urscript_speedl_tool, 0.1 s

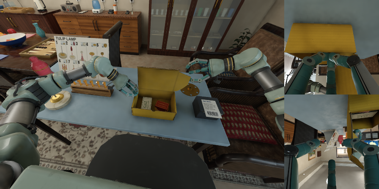R 267 349 482, -81 50 30, -54 -45 -71, 57, tips 0 -37 147, 32 18 147, -32 19 146. L -43 452 425, 65 76 -5, -30 31 90, 0, tips 0 0 143, 3 -8 146, -7 -6 147. Base. Head 9 47. Camera 544, 0 74 67, 100 0 0

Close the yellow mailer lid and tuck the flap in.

speedl(in_tool([0.033, 0.055, 0.004, 0.00, 0.00, 0.00]), a=5) # right
rq_move(152) # right
set_thumb([0.000, 0.000, 0.000]) # right
set_index([0.000, 0.000, 0.000]) # right
set_middle([0.000, 0.000, 0.000]) # right
speedl(in_tool([0.000, 0.000, 0.000, 0.00, 0.00, 0.00]), a=5) # left
rq_move(176) # left
set_thumb([0.000, 0.000, 0.000]) # left
set_index([0.000, 0.000, 0.000]) # left
set_middle([0.000, 0.000, 0.000]) # left
set_base([0.000, 0.000, 0.00])
set_head([0.00, 0.00])
